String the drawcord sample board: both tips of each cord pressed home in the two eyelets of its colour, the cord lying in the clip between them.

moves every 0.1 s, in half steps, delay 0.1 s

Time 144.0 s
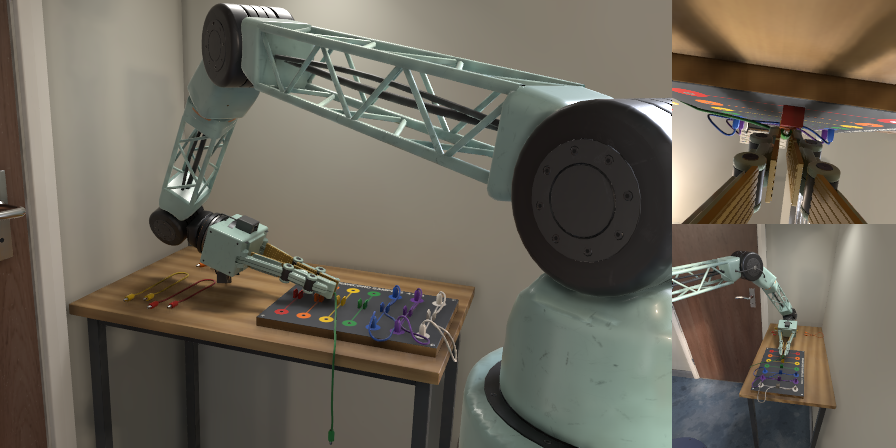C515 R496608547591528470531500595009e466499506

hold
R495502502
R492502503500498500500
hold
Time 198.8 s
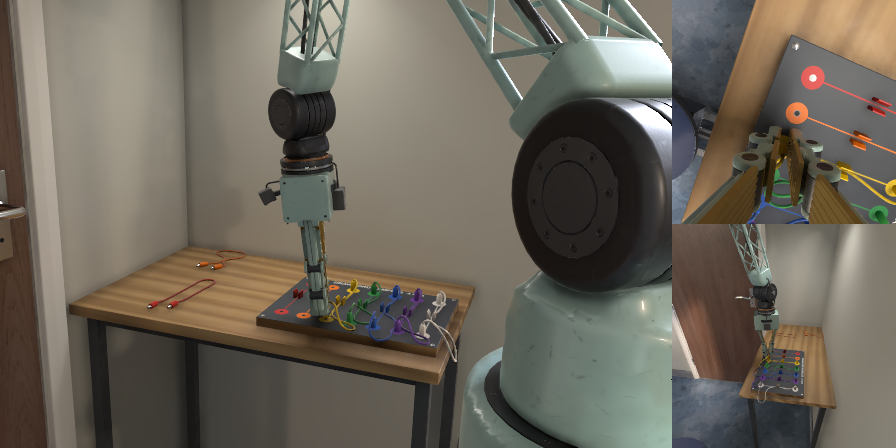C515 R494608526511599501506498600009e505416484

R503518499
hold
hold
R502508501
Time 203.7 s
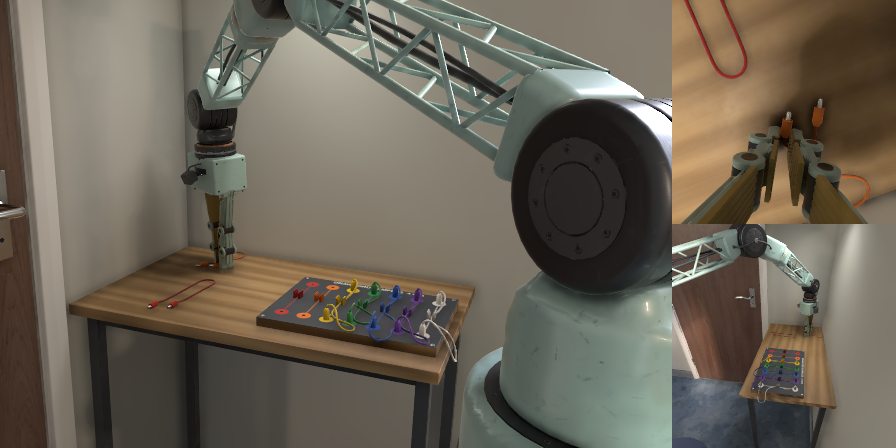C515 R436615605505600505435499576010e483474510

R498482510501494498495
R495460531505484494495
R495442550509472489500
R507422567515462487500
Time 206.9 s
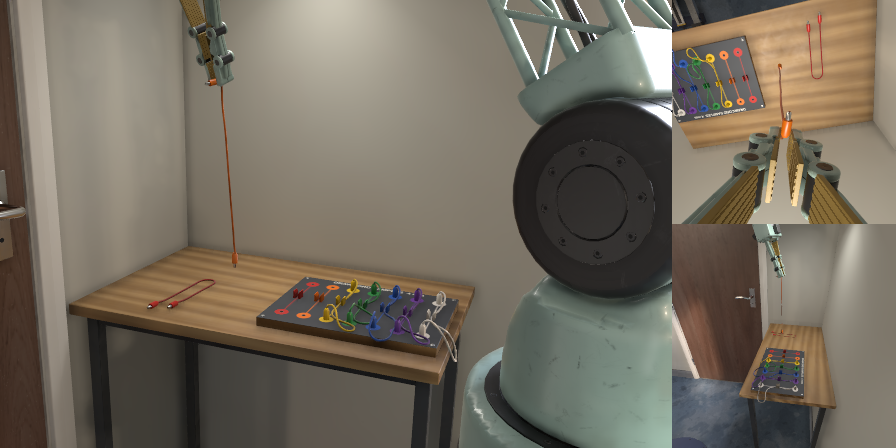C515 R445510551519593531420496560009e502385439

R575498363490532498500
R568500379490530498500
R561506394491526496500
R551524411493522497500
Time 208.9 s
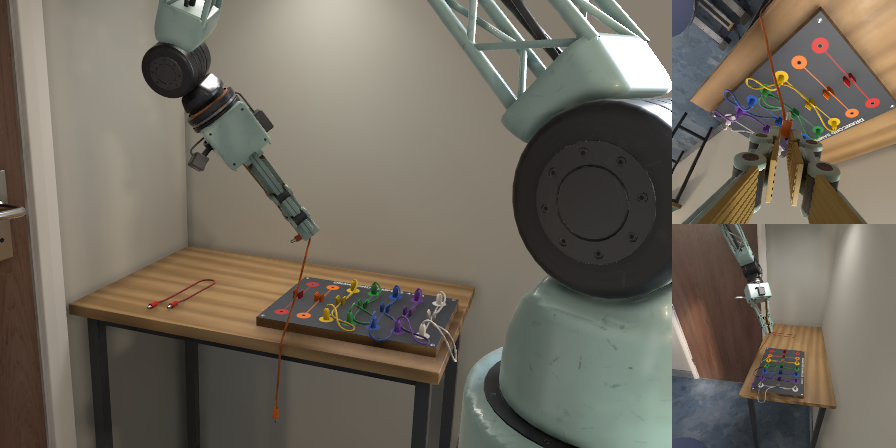C515 R487575530560577519467503595009e480412464

R529564587512508473500
R529564587512508473500
R529562587512506474500
R529560587512504474500
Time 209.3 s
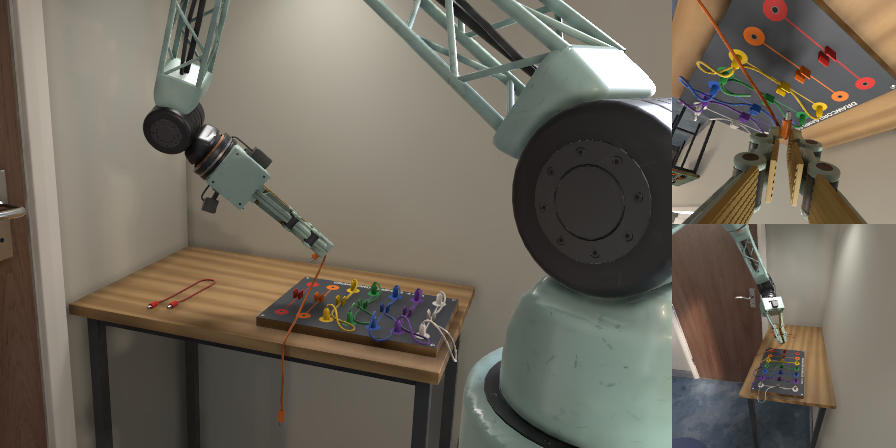C515 R493589547575564517476503597009e471437482

R526554580509500480500
R521546566507498484500
R515530549507496490500
R509518533505494494500
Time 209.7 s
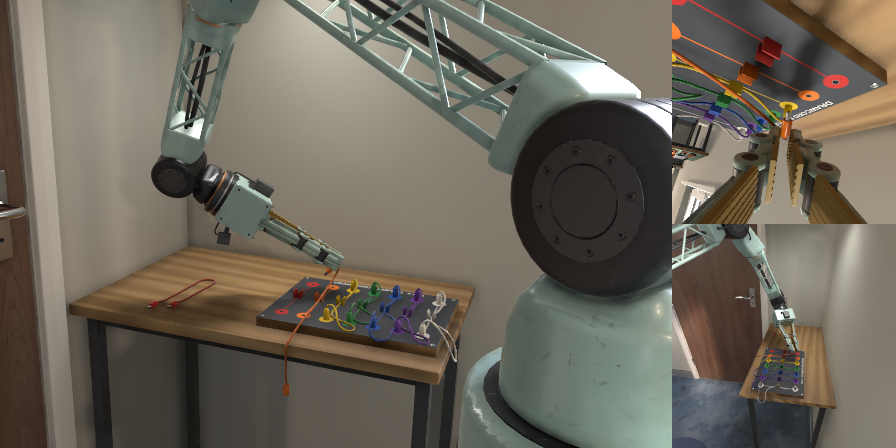C515 R498600563584552515482502598009e468461495

R503508517
R499500508503496499500
hold
hold
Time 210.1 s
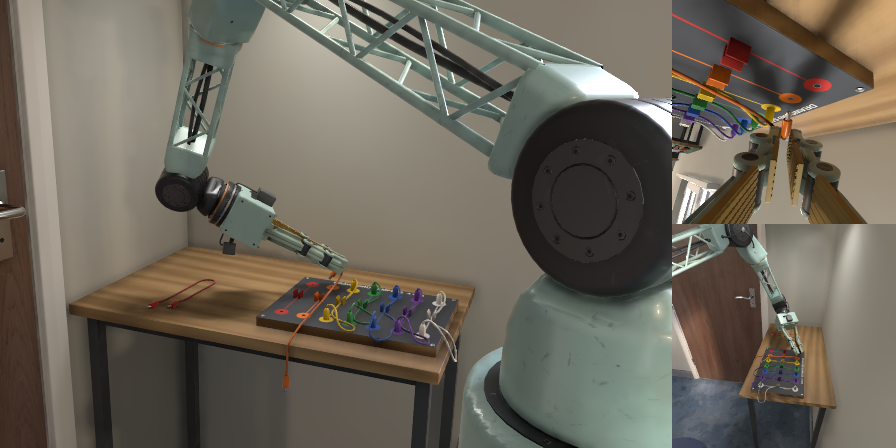C515 R499603568585549518479501598009e468466497

hold
hold
hold
hold
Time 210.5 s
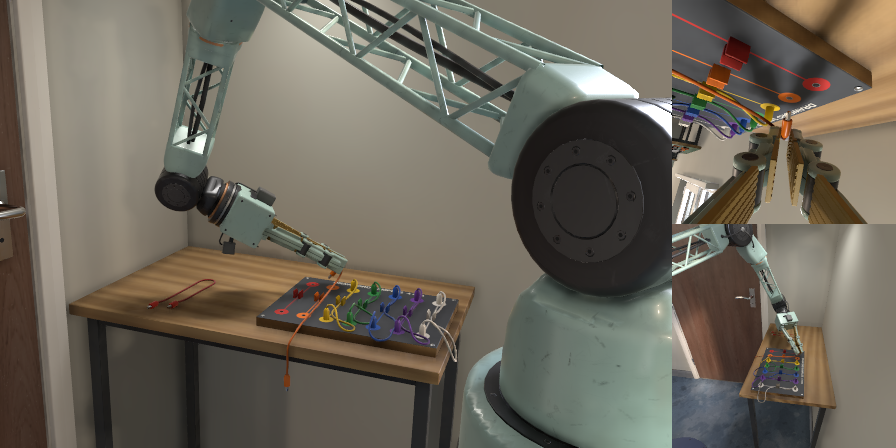C515 R499603568585549518479500598009e468465497

hold
hold
hold
hold
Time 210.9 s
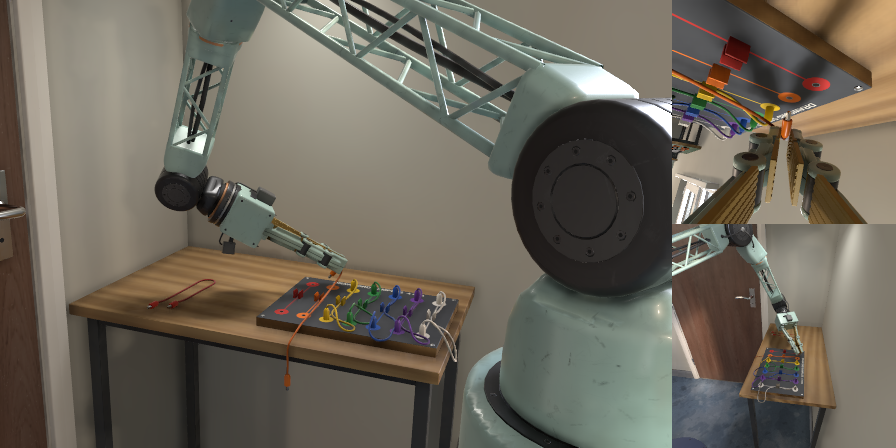C515 R499603568585549518479500598009e468465497

R504514500502500496500
R507526499503502493500
R504526500
R501516498502500495500
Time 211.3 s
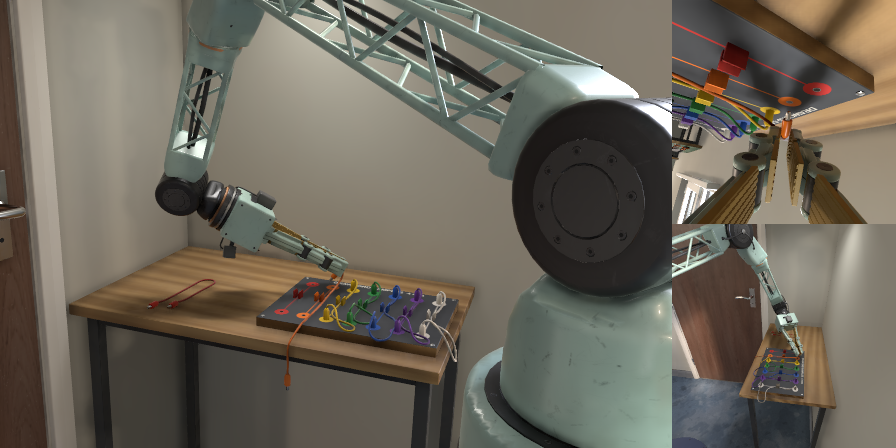C515 R500605568586547518480500598009e467469498

R496508498
R496510498500498500500
hold
R498504499499500502508
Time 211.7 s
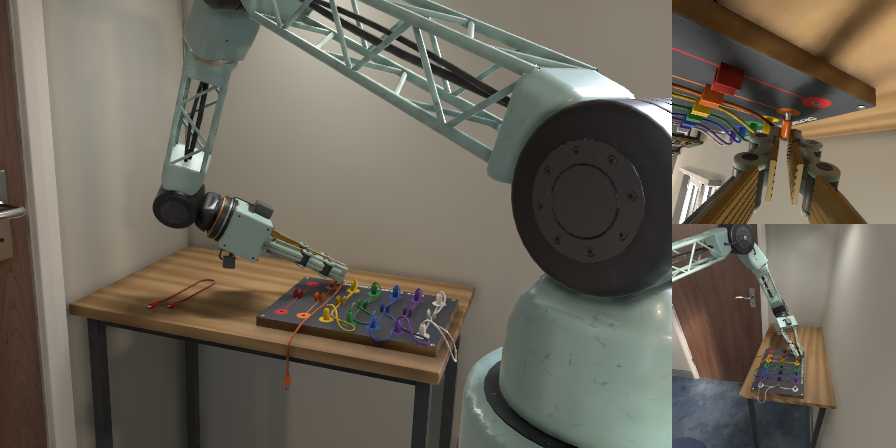C515 R499607567588544519480499598009e466472498

hold
hold
R496502498
R494500499
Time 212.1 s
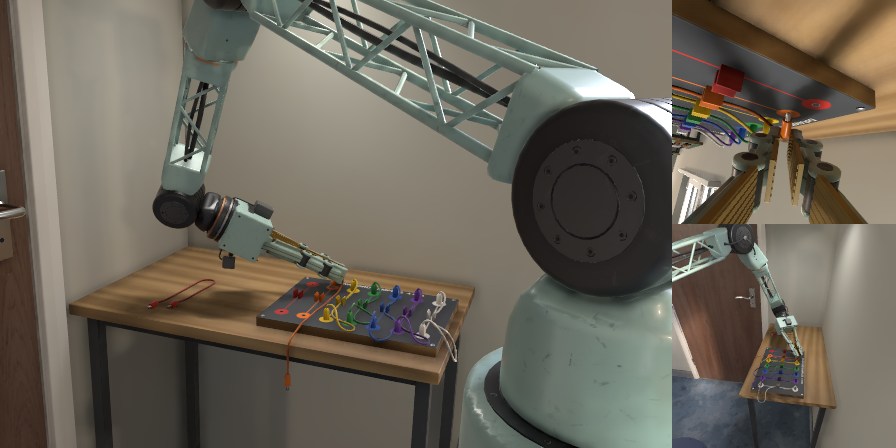C515 R499608567587545519479499598010e466472498

R492500499
R492498499
R492498499
R490498498
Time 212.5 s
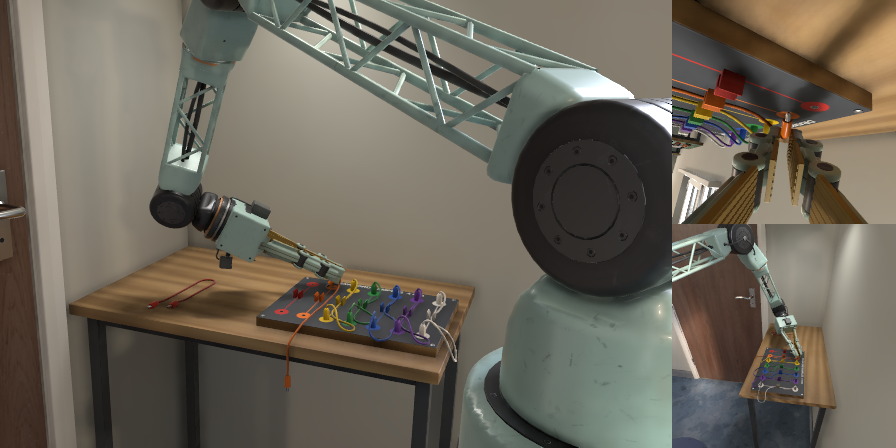C515 R498608567587545519479500598010e465472498

R492500499
R494500499
hold
R498500499
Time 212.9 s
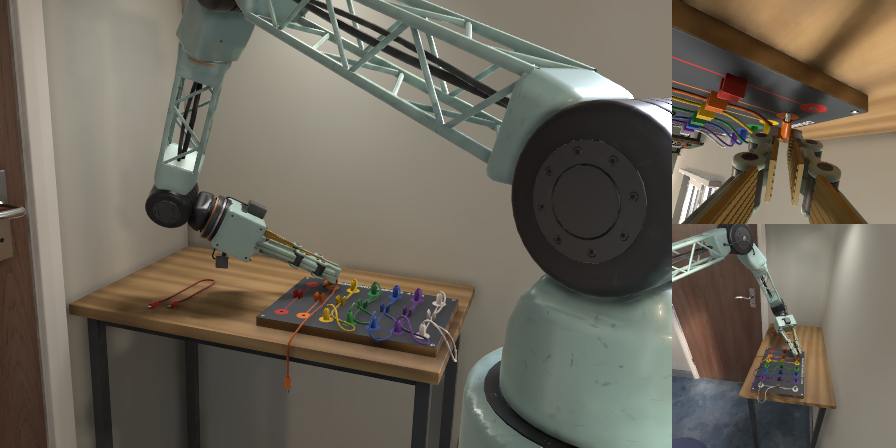C515 R496608567587545518479500598010e464473497

R500500500500500500490
hold
hold
hold
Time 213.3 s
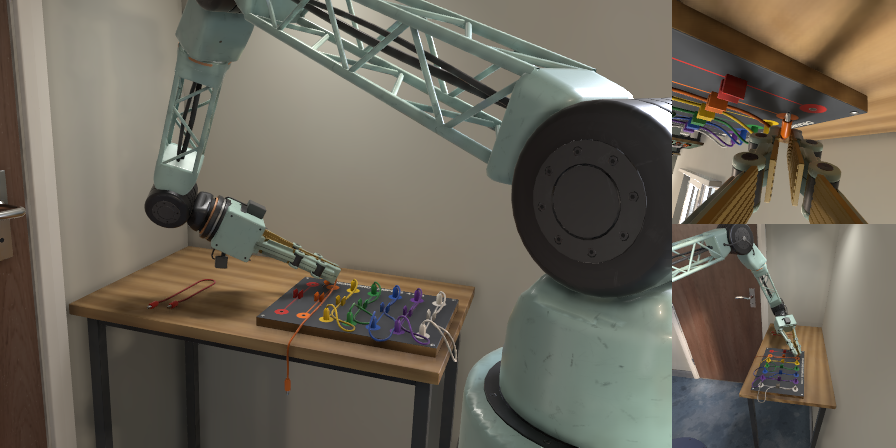C515 R496608567587545518480500598010e464473497

hold
hold
R500492500
R499484497500504500500
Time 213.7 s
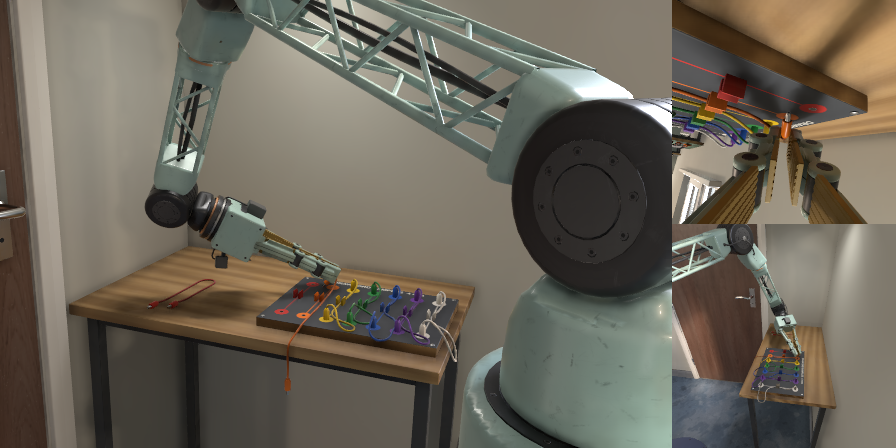C515 R496608567587545518480500598009e464473497

R492476488499512502500
R487476476499524502500
R479482460499538502500
R475490449497548501500
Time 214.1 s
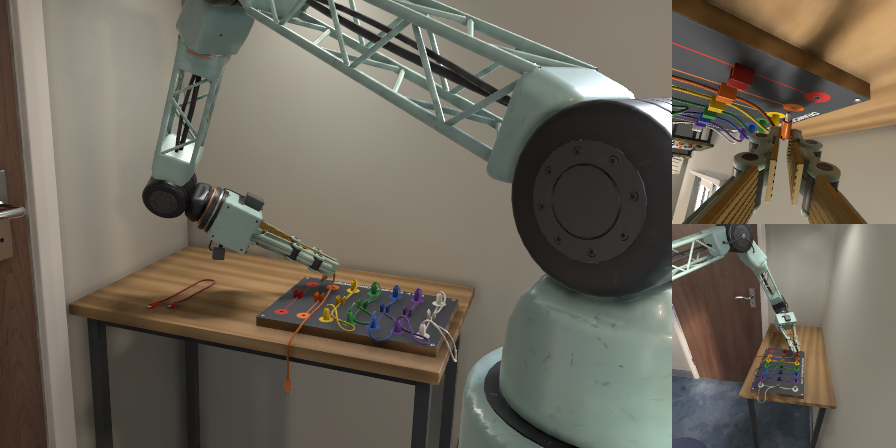C515 R494603564588546512487499599009e464471497

R473498444498552499500
R476502447498550499500
R482502461498540499500
R488504473496528498500
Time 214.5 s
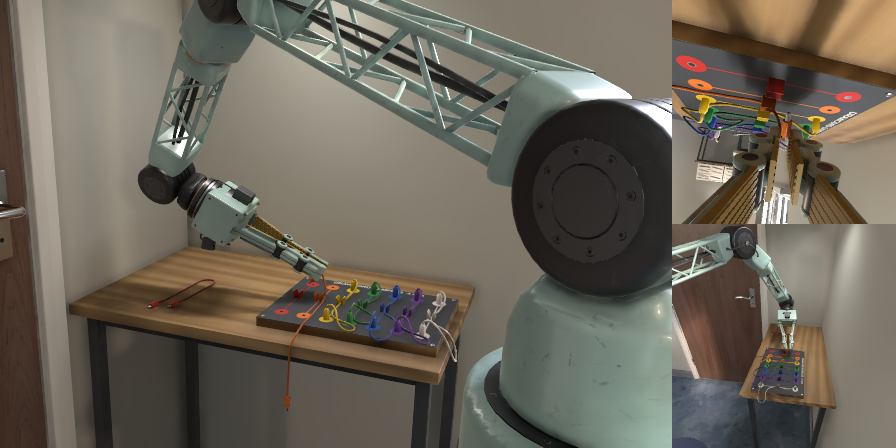C515 R489602554586548484519499598009e466478501

R493512486498516499500
R498518495
R500518500
R497512501500500500508
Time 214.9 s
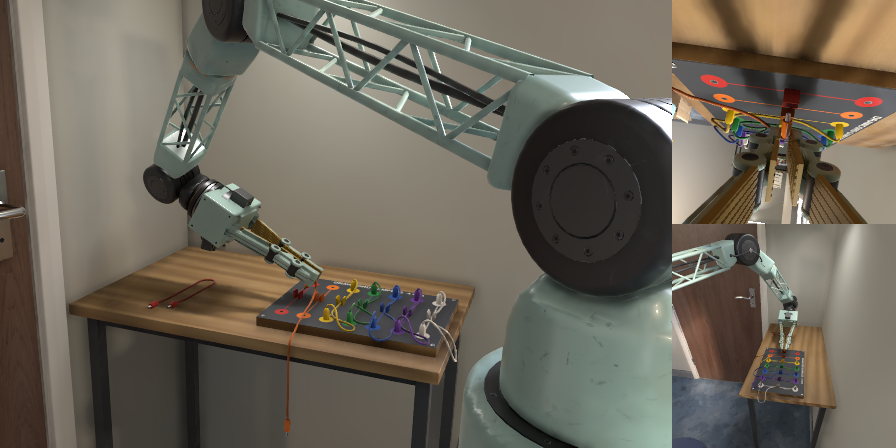C515 R487603550584547472531500595009e467484503

R495506502
R492502503
hold
R495500502
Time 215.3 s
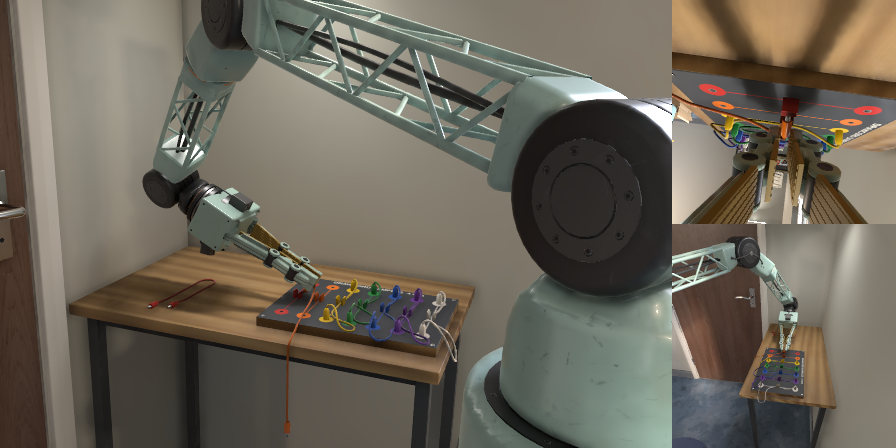C515 R487606551584547472532500595010e466486504

R495498502500498504500
R492496503503498508500
R493494501504500511500
R492492503505502513500
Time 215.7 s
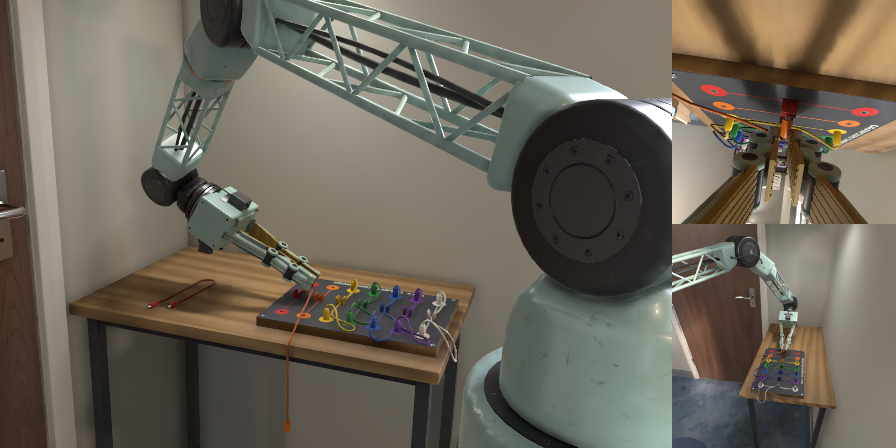C515 R486605551583549473531500595010e466484503

R492494503503502512500
R493496501503500512490
R495498502503500508500
R497498501502500505500
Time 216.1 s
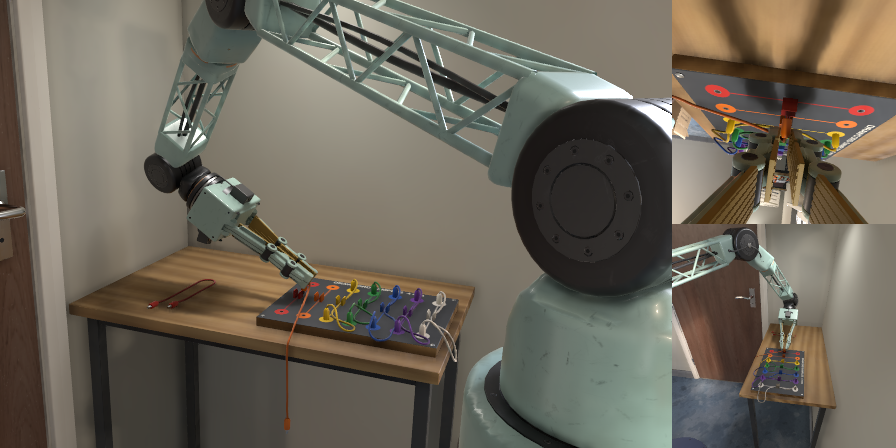C515 R484604551579555474531500595010e468478502

R500500500
hold
hold
hold
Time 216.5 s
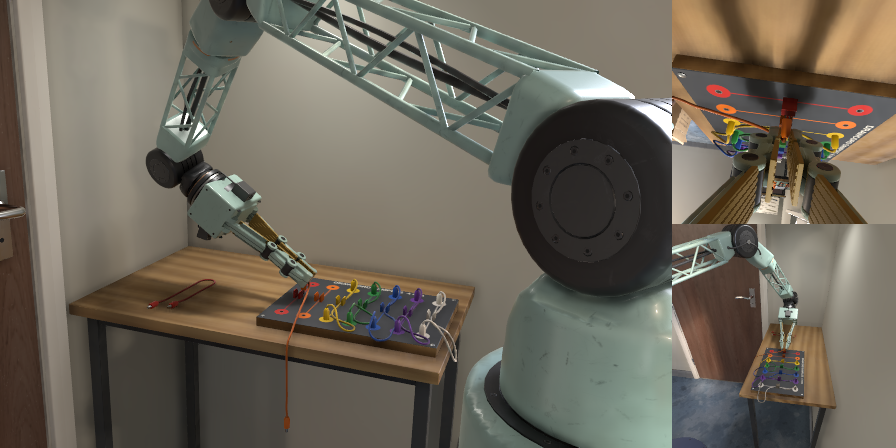C515 R484604551578557474531500595009e469476502

hold
hold
hold
hold
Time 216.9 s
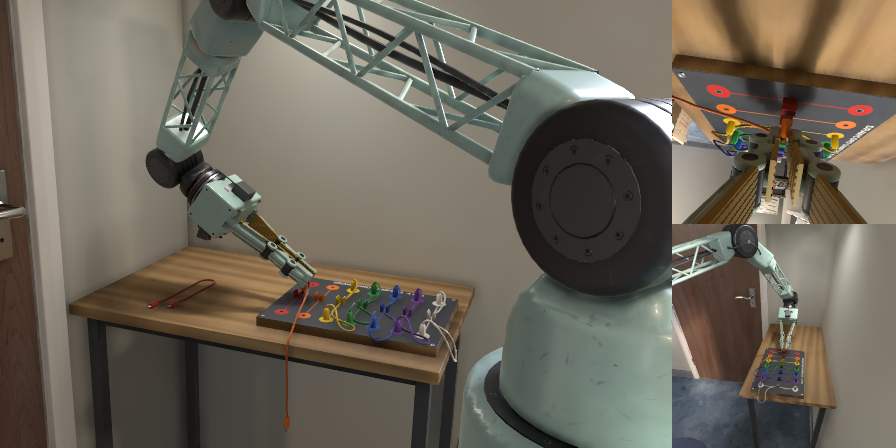C515 R484604551578557474531500595009e469476502

hold
hold
R502492501
R505484502500498500500
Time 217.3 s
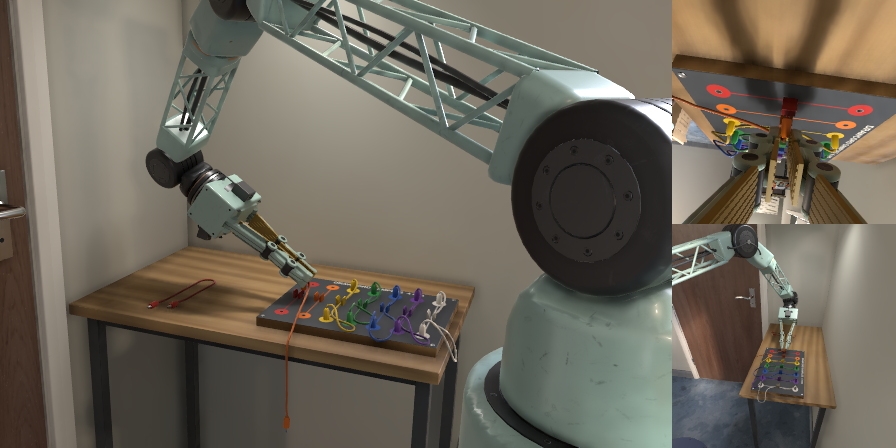C515 R484604551578557475531500595009e469476502

R516474514499488497500
R528474530498474495500
R541482545498456490500
R550494555499442487500
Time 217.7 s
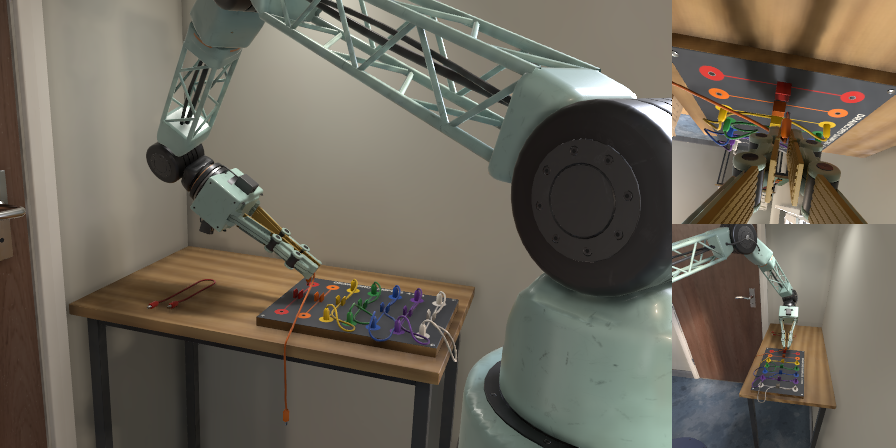C515 R486600553579557478526500596009e469471501

R548506555502440486500
R540516547505448489500
R529520533502466495500
R515516520501482498500
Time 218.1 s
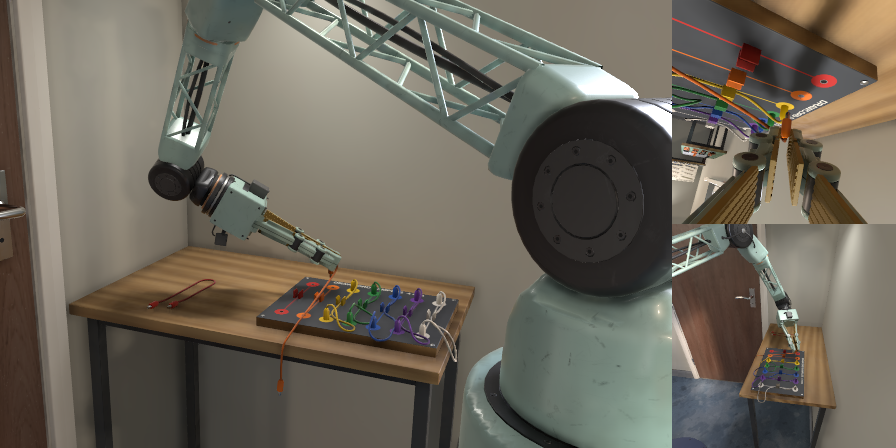C515 R496600564586550507491501600009e468466497

R507510510
hold
hold
hold
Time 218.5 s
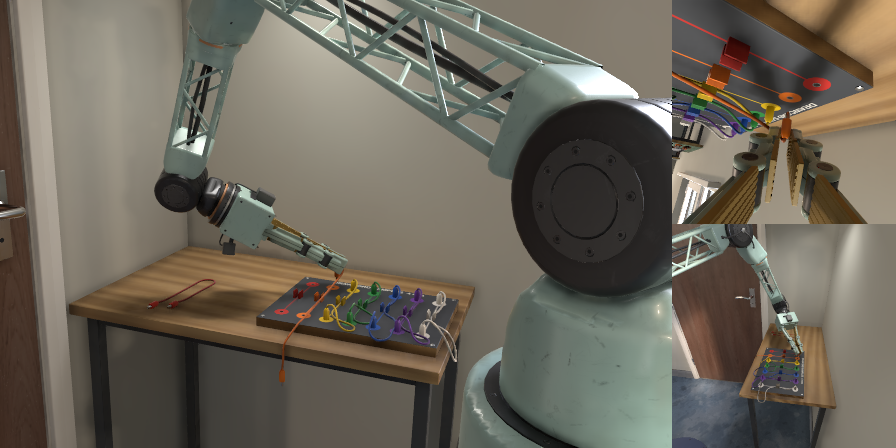C515 R499603568586548518480500598009e468466497

hold
hold
hold
hold
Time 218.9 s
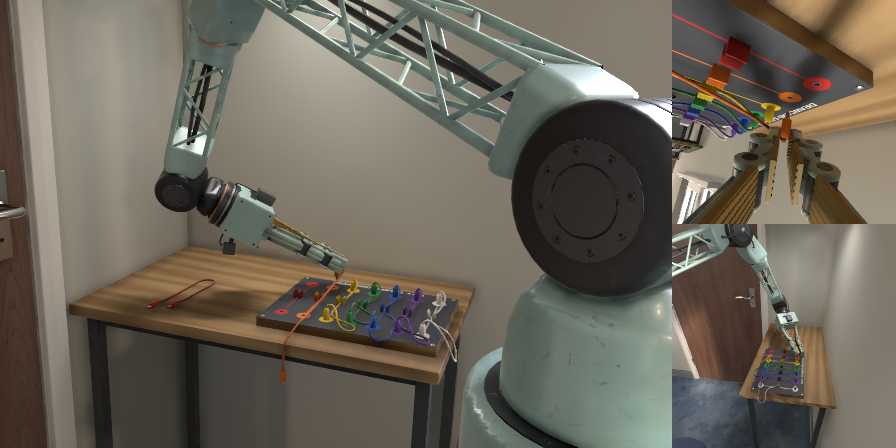C515 R499603568586548518480500598009e468466497

hold
hold
R492504499
R484508497503500499500
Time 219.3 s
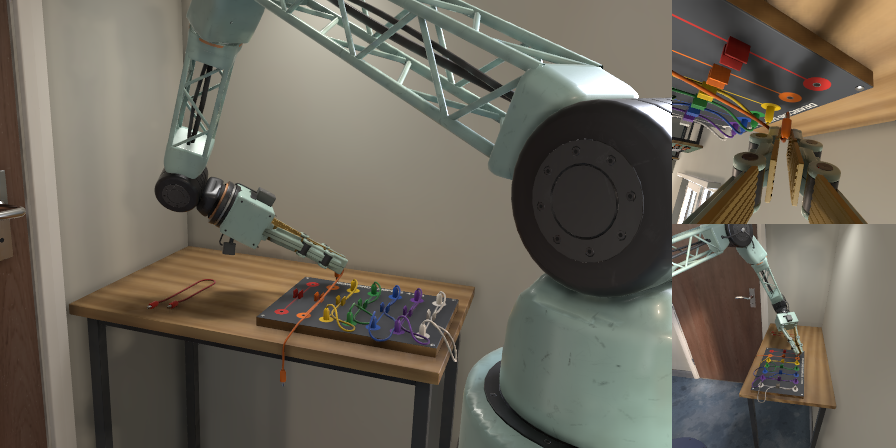C515 R499603568586548518480500598009e468466497

R486512498502500496500
R494514499502500496500
R500514500
R500510500
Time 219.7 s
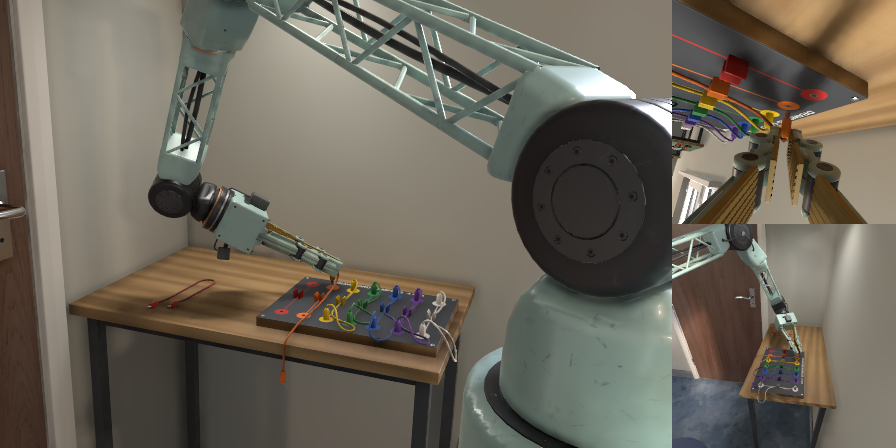C515 R497605567587547518480500598009e466469497

R500506500
R500506500
R500506500
R500508500
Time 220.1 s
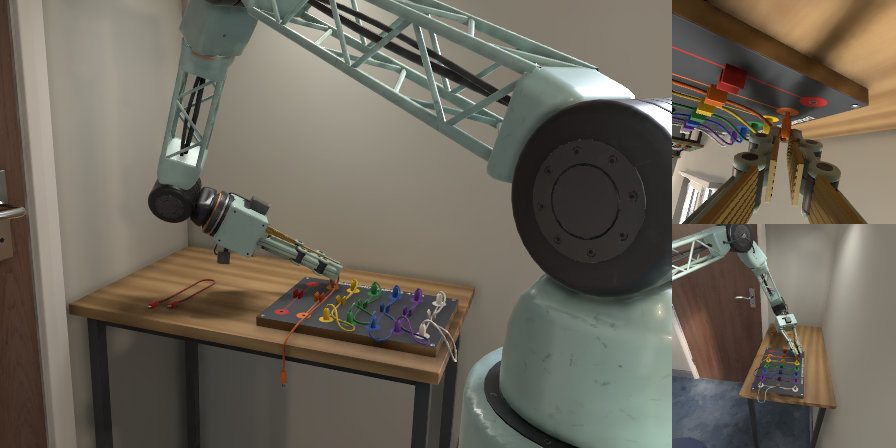C515 R497606567587547518480500598009e465471497

hold
hold
hold
hold
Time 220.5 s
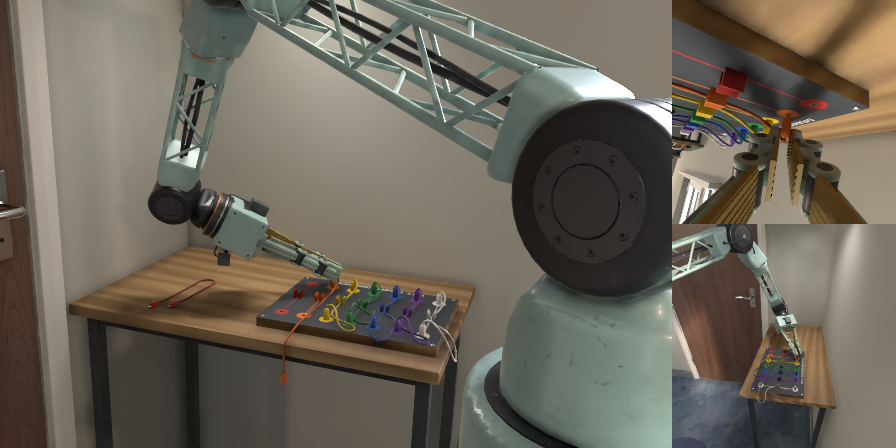C515 R497607567587546518480499598009e465471498

hold
hold
hold
R499506502
R499512502
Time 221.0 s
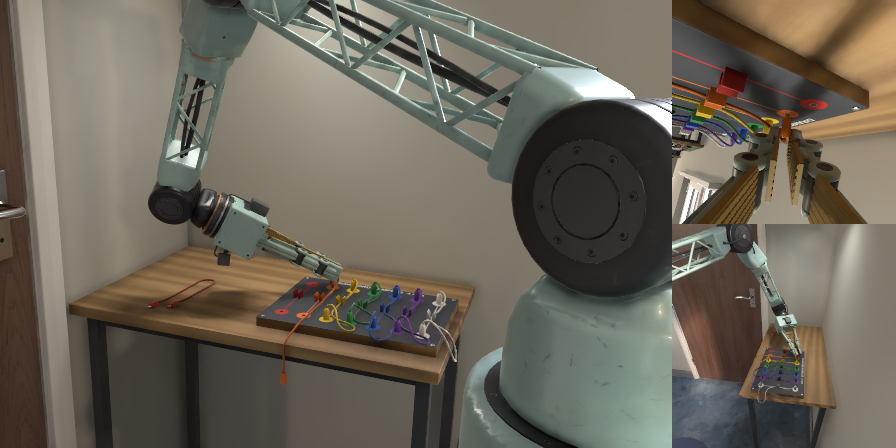C515 R497607567587546518480500598009e465471498

R499516502
R499518502499500502500
R499516502499500502500
hold
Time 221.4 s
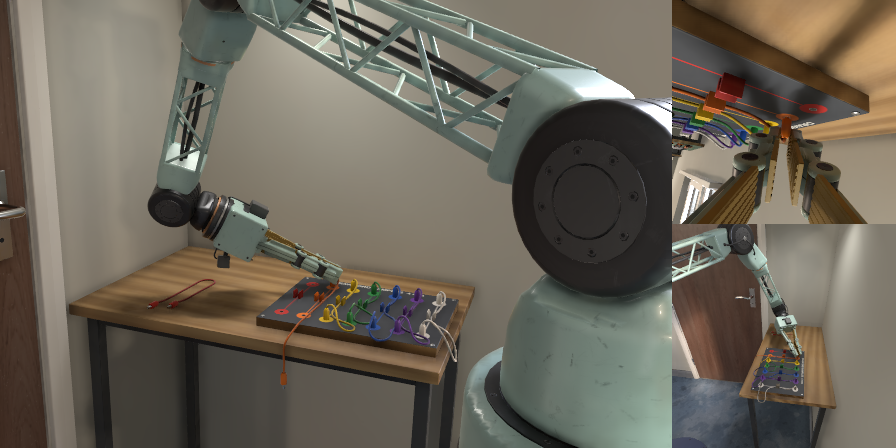C515 R497608567587546518480500598009e465473498

hold
R500500500500500500500
hold
hold
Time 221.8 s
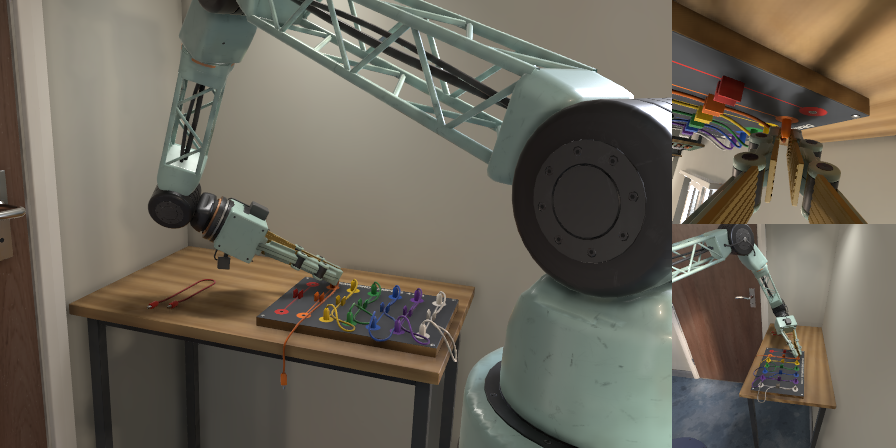C515 R497609567587546517480500598009e465474498

hold
R500500500500500500511
hold
hold
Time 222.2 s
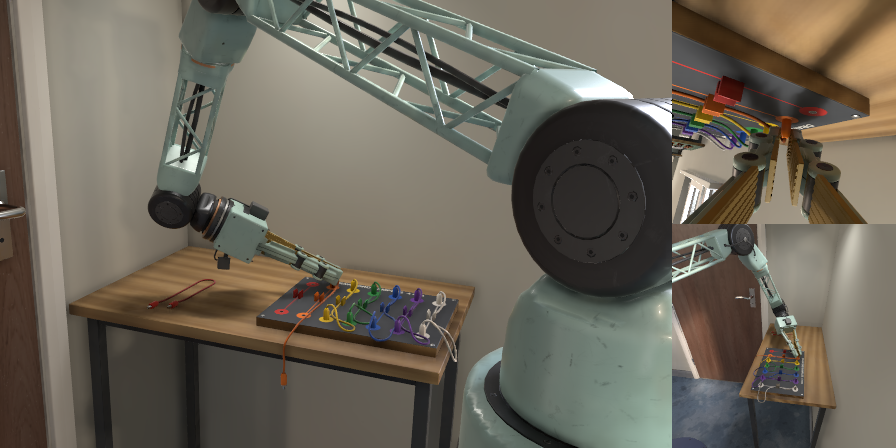C515 R497609567587546517480500598009e465474498

hold
hold
hold
R497500501
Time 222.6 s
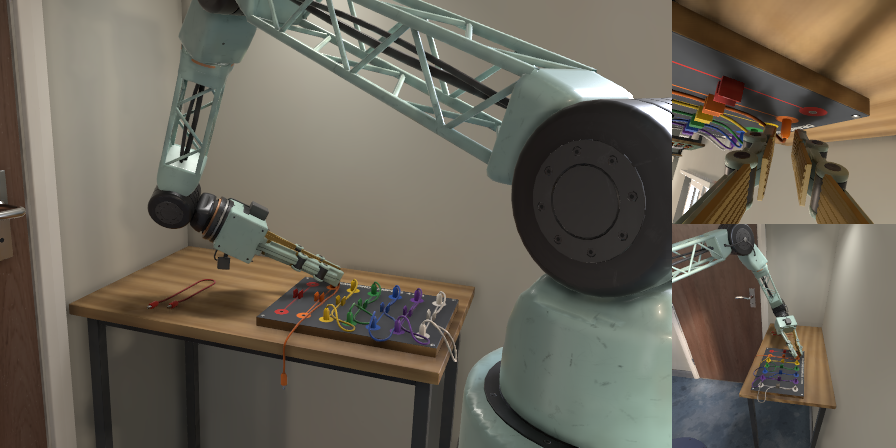C515 R497609567587546517480500598020e465474498

R492496499
R485488495500500504500
R475474487499496508500
R472464479496492514500
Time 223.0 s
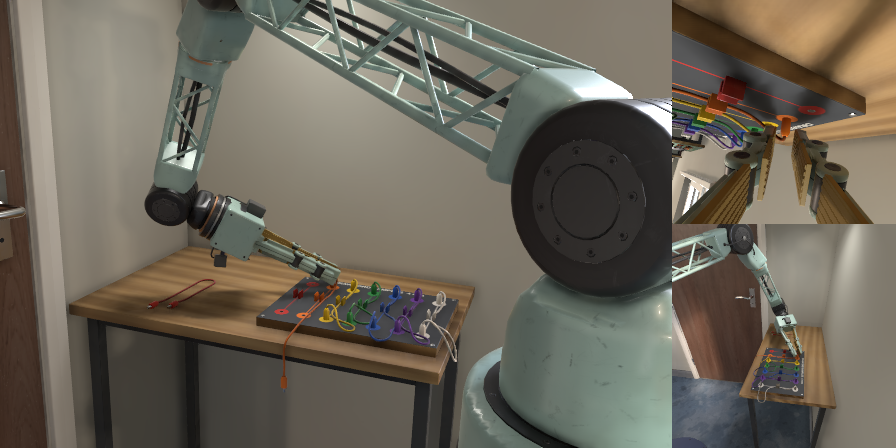C515 R495607567586547518480500598020e464473497

R475460469494486524500
R480460462490482531540
R486464454486478535540
R489474447481474537540
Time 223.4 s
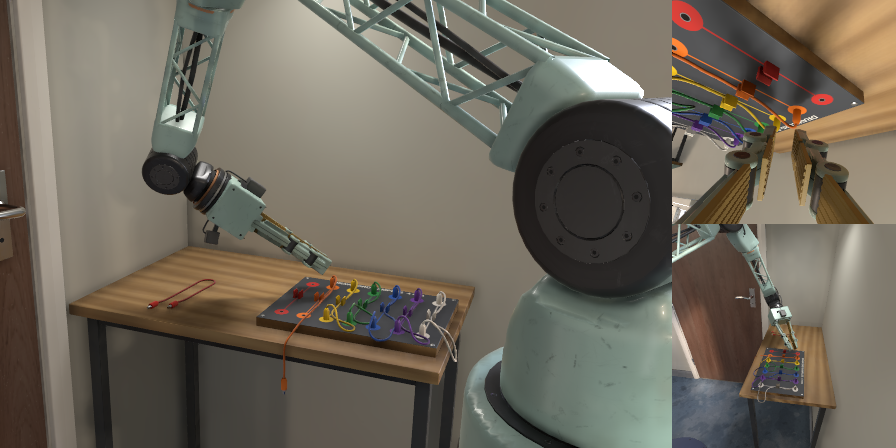C515 R490599560575561525468500595020e466453489

R493478442477474540540
R491482432470468541533
R487490422463462543500
R485494416459462538500
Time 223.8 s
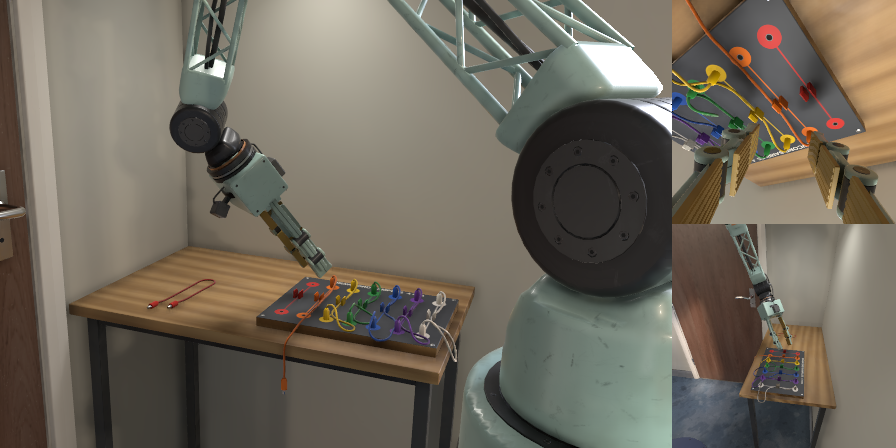C515 R488596547551581529447503585064e478427478

R486498428459466532500
R484502438462470525500
R486508439464470521500
R481512430466466517500
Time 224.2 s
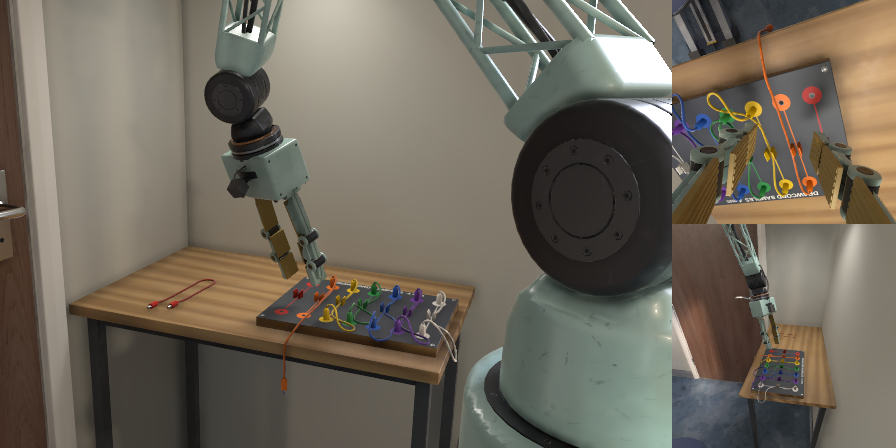C515 R484595532528594518426510566064e491412472

R480520423466464513500
R476530417470464508500
R474540412473466506500
R478546418480476504500
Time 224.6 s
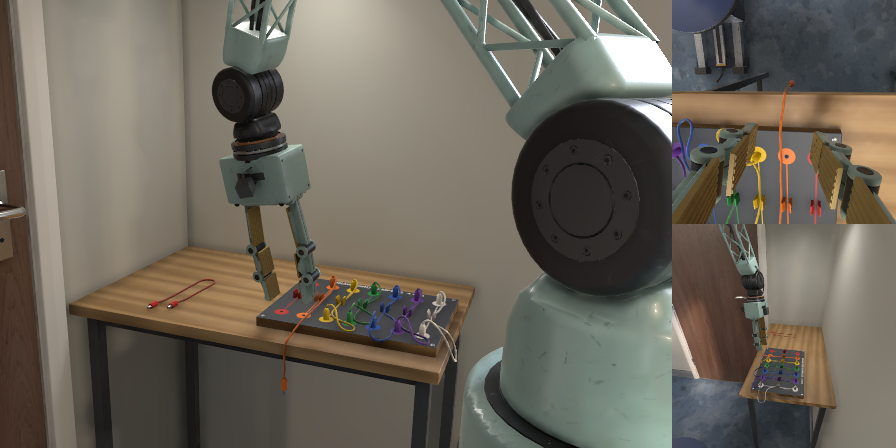C515 R480600516519598505411515543064e493410471

R482544433488486503500
R490536454493494501500
R493526471
R498514486
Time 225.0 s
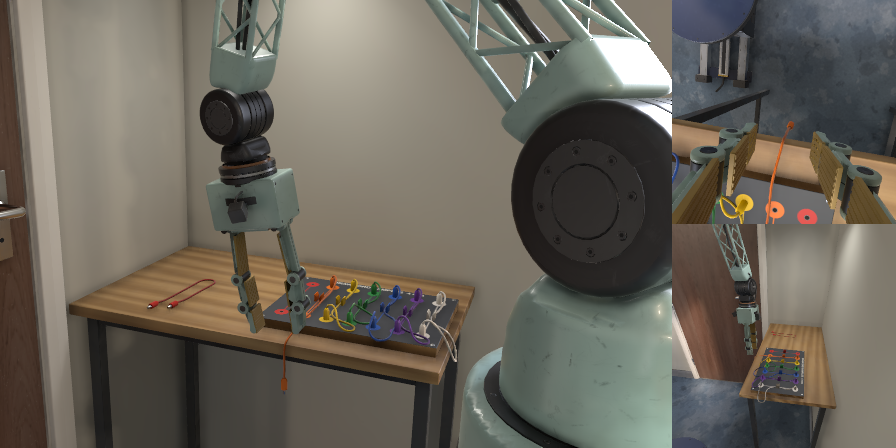C515 R477608503518598501407517532064e486413470

hold
hold
R500500500
R498502499499500502466
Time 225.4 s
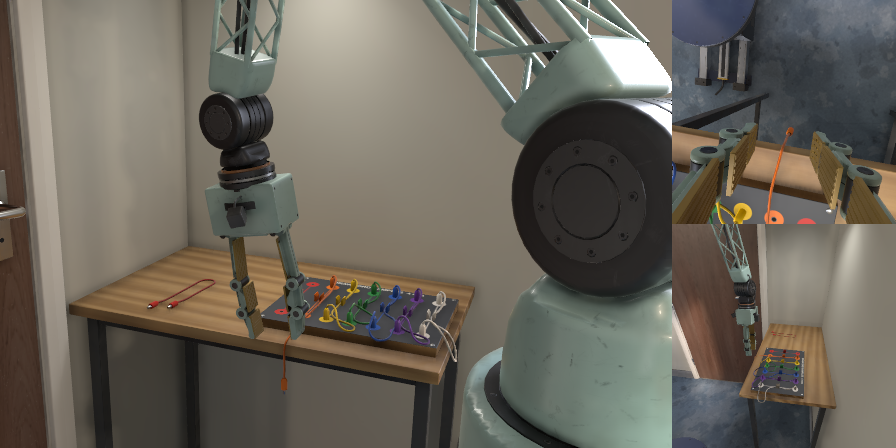C515 R476609502518598500407517533064e485414471

R498512499503500499500
R497528497508500497500
R494546493511500496500
R495554491512500497500
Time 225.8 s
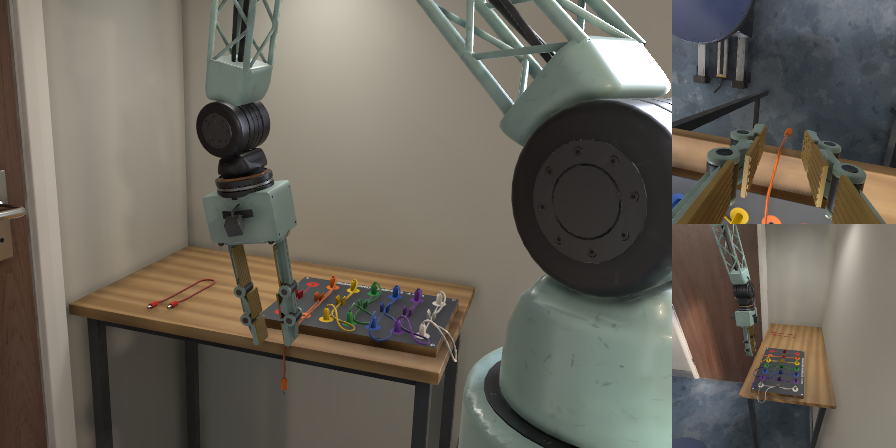C515 R476613502519598503407517533036e483416471

R496560494512500497500
R503570499510500498500
R511574505
R513566510
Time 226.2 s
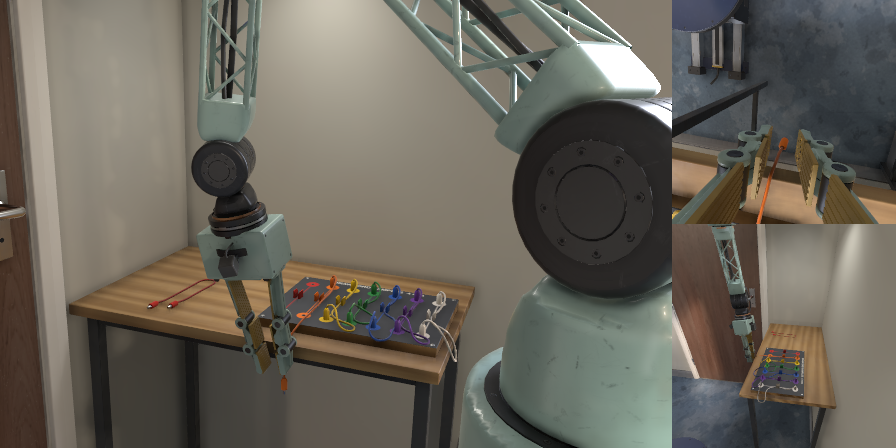C515 R476626501521597509408517535030e474426475

R511548514502498501492
R509526513
R506512511502500501500
hold
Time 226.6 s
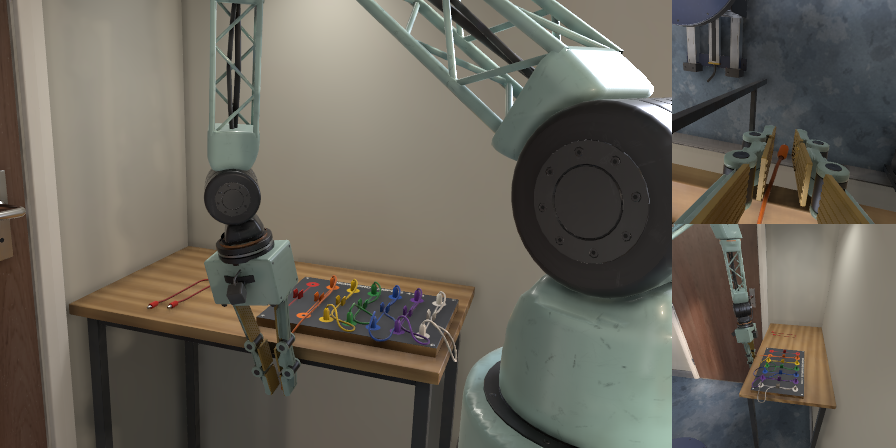C515 R478635503521597509407517534022e472436481

hold
hold
hold
hold
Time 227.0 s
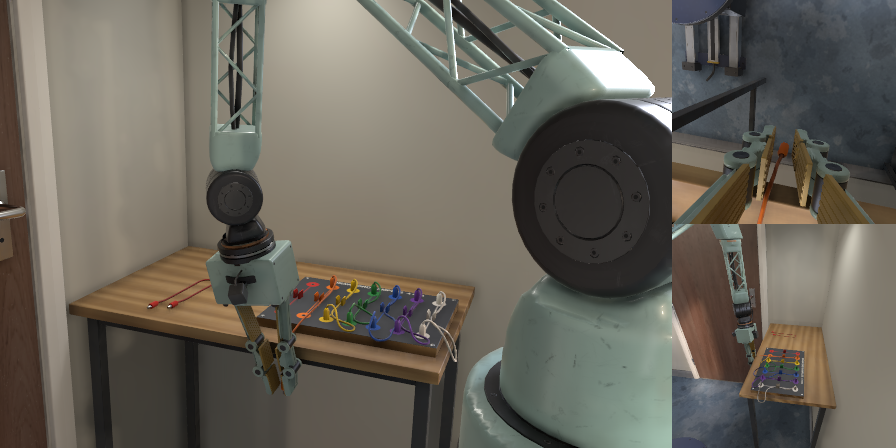C515 R479635504521597510408516534022e472436482

R500500500500500500478
hold
hold
hold
hold
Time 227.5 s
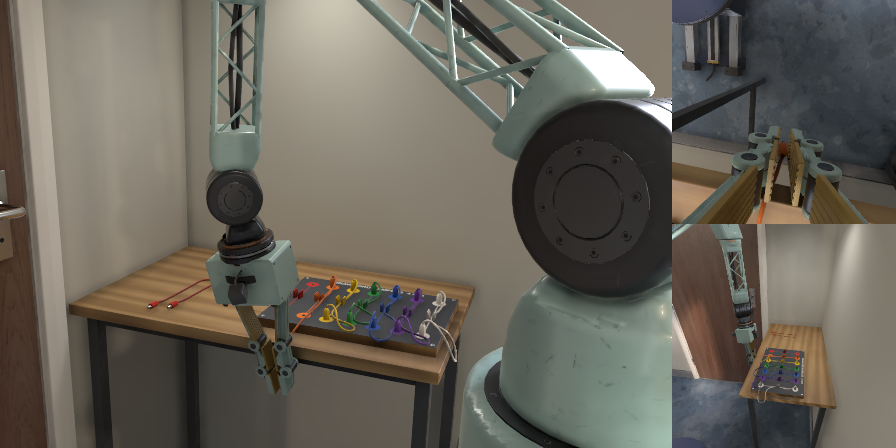C515 R479635504521597510408516534010e472436482

hold
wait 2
R497494492
R493484481
R487464466
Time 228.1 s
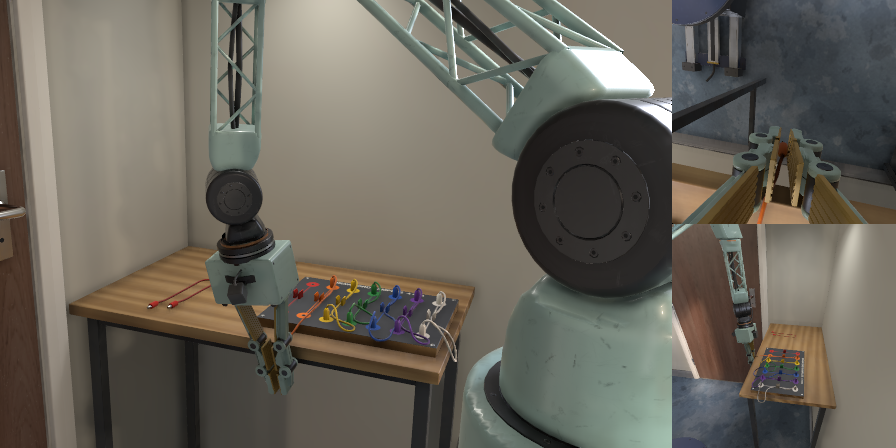C515 R478635503521597510408516534009e472436481

R481446454498498499500
R478426446494498499500
R477414448491498500500
R480412456488500503500
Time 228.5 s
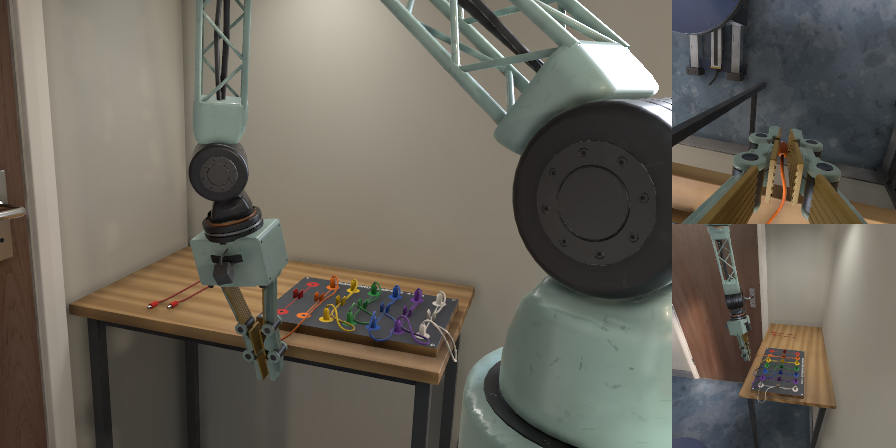C515 R474622494520597510407516533009e471426471

R484414467486500502500
R490416482483500503500
R493414492481502503500
R496432500483502503500
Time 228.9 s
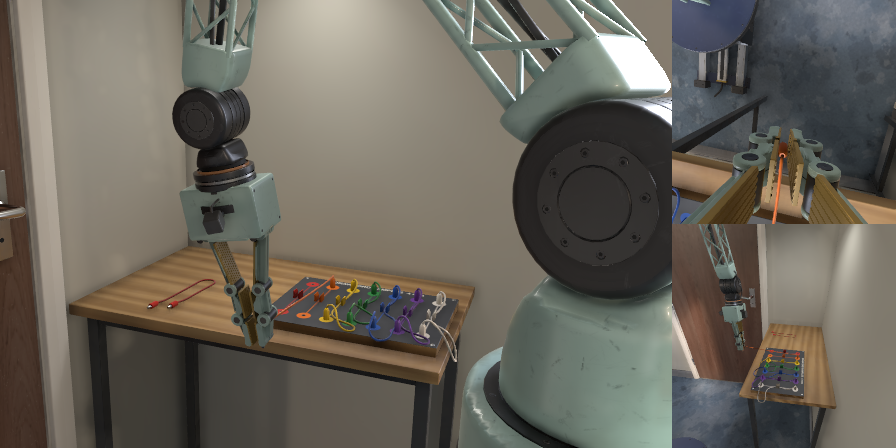C515 R471604488518598503406516531009e479410460

R497462501486502502500
R497508501490500502500
R497544497
R497566497
